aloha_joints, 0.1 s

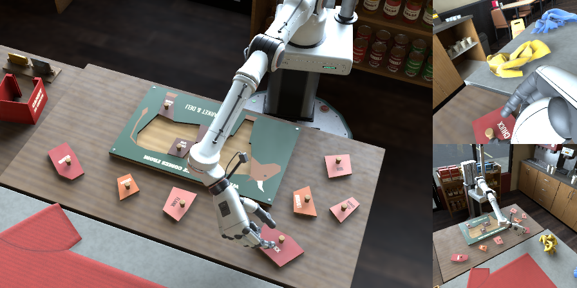R joints 20 83 26 -97 -74 168, 891 -45 57, -6 75 -66, 100 6 -2, 24, tips 22 35 177, 22 98 178, 9 61 105, -14 57 94, -30 55 85. Torso joints 517. Base. Camera 1728 -87 1487, -62 -9 -78, -15 99 1
[0.349, 1.447, 0.445, -1.696, -1.292, 2.937, 0.17, 0.022, 0.035, 0.177, 0.022, 0.098, 0.178, 0.009, 0.061, 0.105, -0.014, 0.057, 0.094, -0.030, 0.055, 0.085, 0.517, 0.000, 0.000, 0.000]

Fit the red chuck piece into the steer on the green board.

[0.325, 1.391, 0.578, -1.681, -1.221, 2.846, 0.13, 0.022, 0.040, 0.177, 0.022, 0.093, 0.178, 0.009, 0.062, 0.104, -0.014, 0.057, 0.094, -0.030, 0.055, 0.085, 0.517, 0.000, 0.000, 0.000]
